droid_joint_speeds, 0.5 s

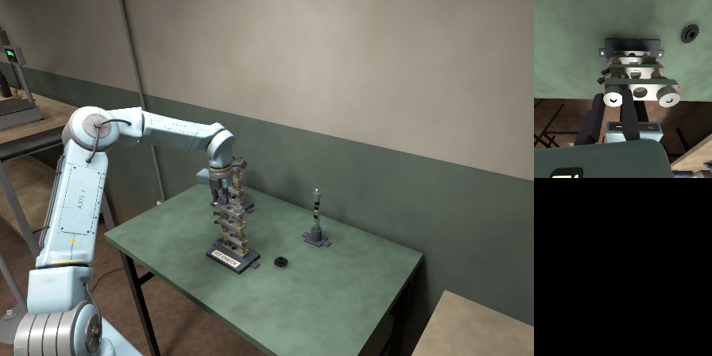R joints -44 44 -53 90 -121 -77 -9, 596 123 202, 1 1 -100, 24 -97 0, 25. Torso joints 493. Base. Camera -26 -592 767, 67 58 -47, 63 -77 -5

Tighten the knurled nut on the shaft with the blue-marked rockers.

[-0.20, 0.13, -0.35, 0.09, 0.32, -0.14, 1.79, 0.99, 0.000, 0.000, 0.000, 0.000]
